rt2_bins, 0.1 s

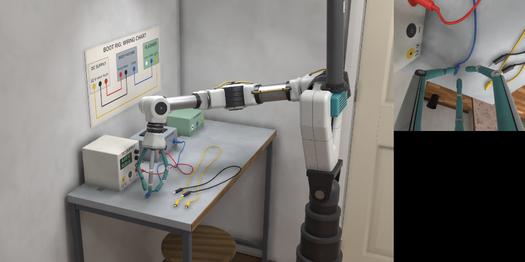R 573 209 33, -5 28 -96, -100 3 6, 31, tips 0 -21 199, 21 13 200, -18 10 199. Base. Camera -355 1669 914, 42 -83 -36, -89 -45 -1

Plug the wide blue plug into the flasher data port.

0 128 127 129 136 136 129 213 128 128 128 128 128 128 128 128 128 128 128 128
